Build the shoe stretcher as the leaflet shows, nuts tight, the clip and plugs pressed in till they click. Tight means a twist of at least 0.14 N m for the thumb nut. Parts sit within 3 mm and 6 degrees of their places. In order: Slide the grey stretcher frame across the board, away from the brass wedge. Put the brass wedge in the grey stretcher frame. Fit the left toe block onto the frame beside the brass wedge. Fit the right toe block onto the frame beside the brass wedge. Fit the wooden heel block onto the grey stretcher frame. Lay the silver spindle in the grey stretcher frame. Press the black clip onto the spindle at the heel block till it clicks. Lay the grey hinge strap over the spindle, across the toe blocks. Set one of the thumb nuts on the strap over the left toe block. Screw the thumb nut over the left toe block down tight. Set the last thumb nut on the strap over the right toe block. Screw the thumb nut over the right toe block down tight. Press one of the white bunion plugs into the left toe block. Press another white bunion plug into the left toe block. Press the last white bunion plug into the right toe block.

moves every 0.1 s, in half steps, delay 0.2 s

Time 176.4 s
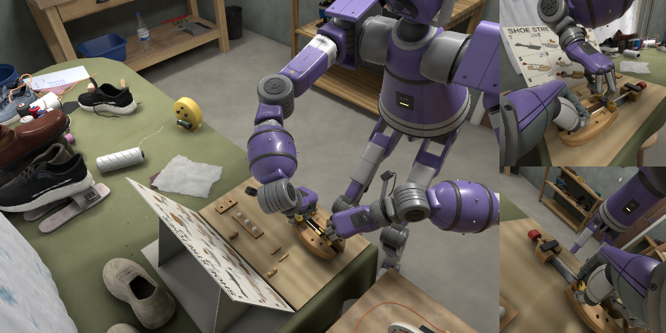C543 R515697408502600502557497582025t515527625i524567626m507567626r490540566e506631453 L536697398472587541593514534000t515458624i522449626m504450625r489455618e647665385

hold
R500502500499500502500t500506500i500493500m500494500
R502504501
R500504500i500493500m500494500
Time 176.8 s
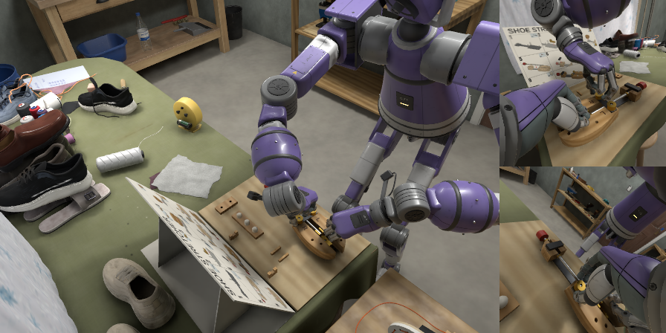C543 R515697408502600503556496583025t515527625i524567626m507567626r490540566e506631452 L536697398472587541593514534000t515458624i522449626m504450625r489455618e647665385

Rt500501500i500493500m500499500
Rt500504499i500497499m500497499
R500502500500508500500t501512496i499494497m499494497r500500498
R500504500498550499500t502519494i498492496m499491496r500500497
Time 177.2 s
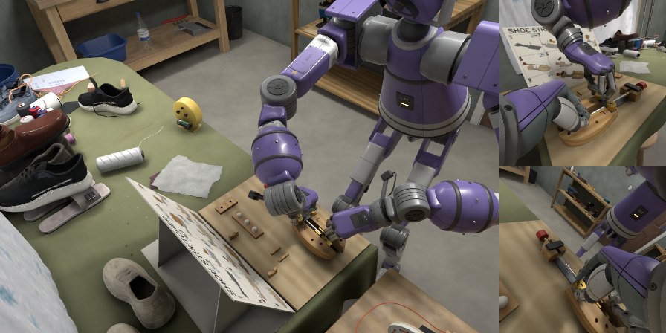C543 R515697408501600503556497583016t515531625i524560626m507562626r490540566e506631453 L536697398472587541593514534000t515458624i522449626m504450625r489455618e647665385

R500502500498596499500t502517494e449510560
R498502499499622498500t502517494r500500497
R500502500499624498500t502519494i498491497r500500497e431510607
R500500500498630499500t502518494
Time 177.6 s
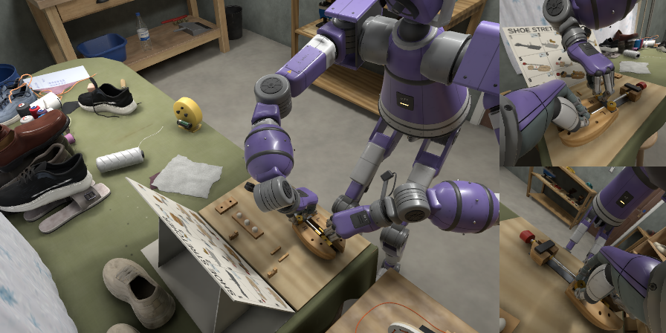C543 R515697408502600501580498560012t515532624i524559625m506560625r490540563e501632459 L536697398472587541593514534000t515458624i522449626m504450625r489455618e647665385

R500500500500626500500r500500497e446498622
R501500498499618498500
R501500498499606498500e470474587
R501500498498596499500r500501498
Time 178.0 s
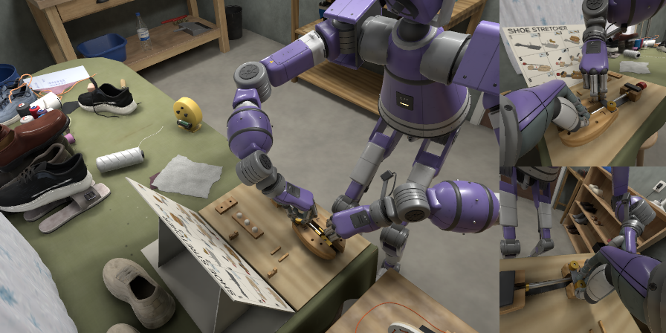C543 R515697408501600499594498466012t515533624i524559625m506560625r490540559e486632487 L536697398472587541593514534000t515458624i522449626m504450625r489455618e647665385

R499500498498584499500e484458541
R501500498499574498500e490472528
R501500498499570498500i498490497r500501499e497510530
R501502498499572498500e506546531
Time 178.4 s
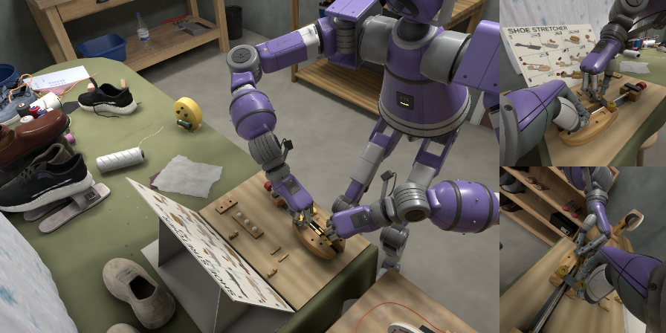C543 R515697408500600498560498420012t515533624i524559625m506560625r490541557e483627495 L536697398472587541593514534000t515458624i522449626m504450625r489455618e647665385

R501502498498580499500
R499500498500586500500
R499500496500598500500
R499500496500614500500
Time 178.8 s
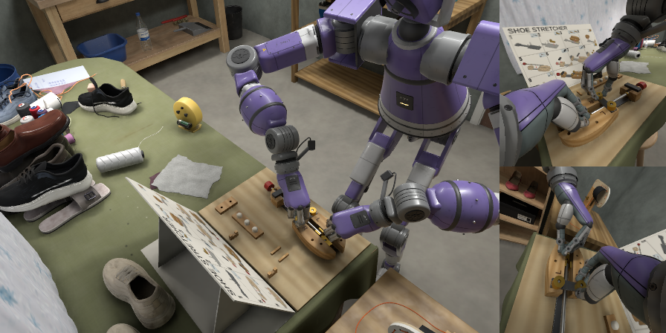C543 R515697408500600497513497401012t514533624i525559626m506561625r490542556e484632501 L536697398472587541593514534000t515458624i522449626m504450625r489455618e647665385

R497500497499628502500e539566422
R497500497499626502500t504515495i498492497m500493497r500501499
R499500498499594502500t502507498i499497499m500497499r500501500
R500498500501546502500t499500500i500501500m500501500r500499500
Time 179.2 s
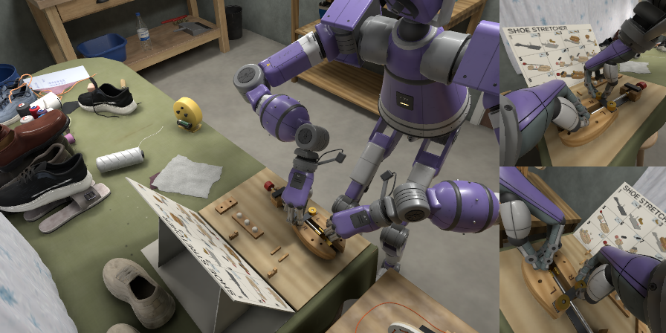C543 R515697408499600497441497419012t514533624i525559626m506561625r490542556e489645493 L536697398472587541593514534000t515458624i522449626m504450625r489455618e647665385

R498498499502478501500t500499500m500501500r500499501e488484513
R498498501502424501500t500499500i500502500m500502500
R497498503502390501500t501498500i500502500m500502500e453444584
R499500504502384501500t500497500i500505500m500504500
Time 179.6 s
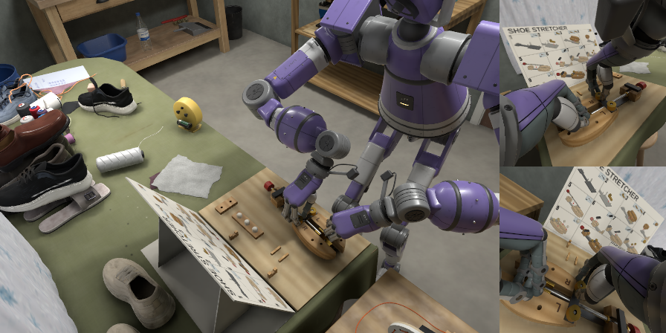C543 R515697408497600497417496444015t513531624i525560626m506562625r490542556e493650485 L536697398472587541593514534000t515458624i522449626m504450625r489455618e647665385

R498502501502390501500t501496500i499506500r500499504
R498502499501398498500t501498500r500499505e475430528
R498502499501408498500r500499506
R494498498501422498500r500499505
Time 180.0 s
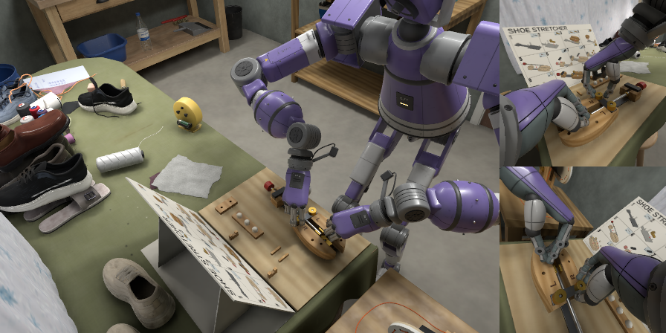C543 R515697408498600497479497402023t514527624i525564626m506566625r490542557e486639500 L536697398472587541593514534000t515458624i522449626m504450625r489455618e647665385

R494500498500430500500r500499504
R495500496500434500500
R497502497500428500500i500499500e507518475
R499500498500422500500r500500501e513544468
